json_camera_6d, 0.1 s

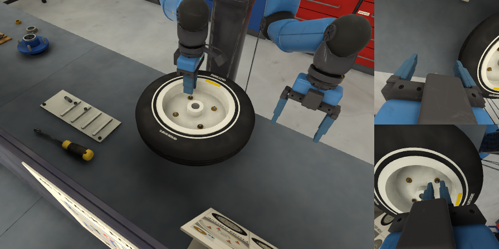R 9 -114 734, -3 64 77, 35 -71 61, 18. L 267 5 595, -16 78 61, -85 -42 32, 94. Base. Camera 638, 3 -63 -77
{"right": {"position": [0.009, -0.114, 0.734], "rotation": [-0.937, -0.282, 0.204, 0.348, -0.713, 0.609], "gripper": 0.018}, "left": {"position": [0.267, 0.005, 0.595], "rotation": [-0.505, 0.470, -0.724, -0.849, -0.422, 0.318], "gripper": 0.094}, "base": [0.000, 0.000, 0.000]}

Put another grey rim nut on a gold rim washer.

{"right": {"position": [-0.018, -0.124, 0.724], "rotation": [-0.968, -0.206, 0.140, 0.248, -0.739, 0.627], "gripper": 0.018}, "left": {"position": [0.267, 0.005, 0.595], "rotation": [-0.505, 0.470, -0.724, -0.849, -0.422, 0.318], "gripper": 0.094}, "base": [0.000, 0.000, 0.000]}
